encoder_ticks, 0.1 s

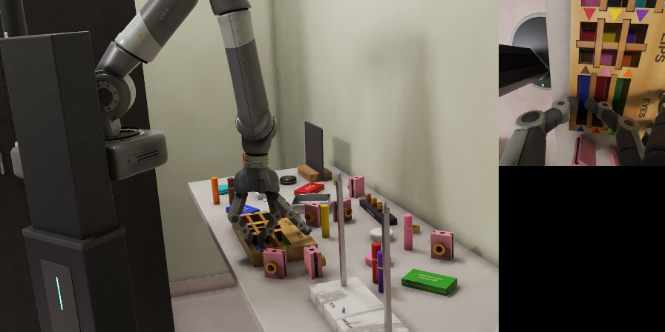R joints 50 37 -8 136 13 15 -35, 228 -284 58, -7 6 -100, 75 -66 -9, 11, tips 0 -20 176, 30 124 157, 0 15 177, -30 123 158. Torso joints 825. Base. Camera -909 -1161 593, 77 59 -24, 59 -80 -8
2618,2469,1953,3594,2192,2217,1645,11,0,-20,176,30,124,157,0,15,177,-30,123,158,825,0,0,2048

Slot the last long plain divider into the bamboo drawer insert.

2620,2474,1956,3592,2194,2213,1646,18,0,-20,176,30,124,157,0,22,180,-30,125,156,825,0,0,2048
